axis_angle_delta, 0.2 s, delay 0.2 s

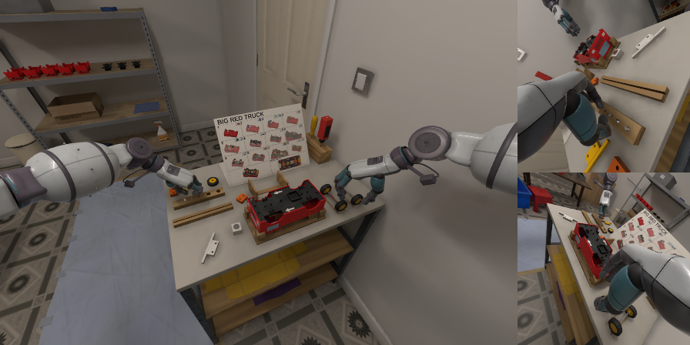R 661 -299 160, 0 0 -100, 42 91 0, 48, tips 21 24 153, 34 92 154, 9 92 155. L 770 289 46, 24 -10 -97, 11 99 -7, 5, tips 24 -40 134, 26 -77 136, 9 -54 93. Base. Camera 195 2 662, 76 2 -66, 2 -100 0

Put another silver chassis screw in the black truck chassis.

right position: 0.0 0.0 0.0; gripper: 4.8; thumb: 0.0 0.1 0.0
left position: 0.0 0.0 -0.4; rotation: 0.82 -0.36 0.45 0.1; thumb: 0.0 0.0 0.0; index: 0.0 0.0 0.0; middle: 0.0 0.0 0.0
base: 0.0 0.0 0.0
